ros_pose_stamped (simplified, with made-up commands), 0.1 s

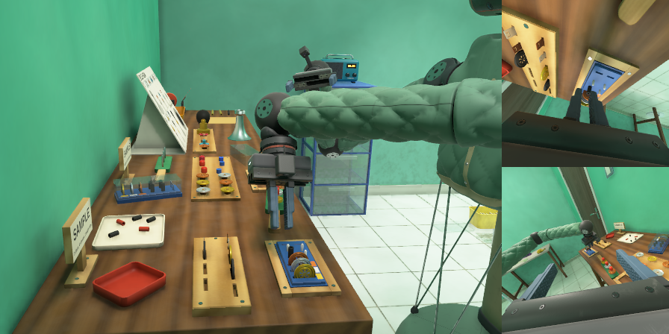R 595 -92 261, 38 92 -7, 90 -39 -19, 110. L 781 410 67, 5 55 -84, -99 -4 -9, 15. Base. Camera 961 1151 383, -16 -95 -27, -99 16 2
right_pose: {position: {x: 0.5952, y: -0.0918, z: 0.2606}, orientation: {x: -0.645, y: -0.346, z: -0.527, w: 0.432}}
right_gripper: {position: 0.1100}
left_pose: {position: {x: 0.7814, y: 0.4097, z: 0.0666}, orientation: {x: -0.700, y: 0.654, z: 0.174, w: 0.227}}
left_gripper: {position: 0.0147}
base: {forward: 0.0000, left: 0.0000, turn_left: 0.000}

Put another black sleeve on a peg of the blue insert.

right_pose: {position: {x: 0.5954, y: -0.0921, z: 0.2604}, orientation: {x: -0.645, y: -0.346, z: -0.526, w: 0.432}}
left_pose: {position: {x: 0.8034, y: 0.3866, z: 0.0702}, orientation: {x: -0.777, y: 0.570, z: 0.112, w: 0.244}}
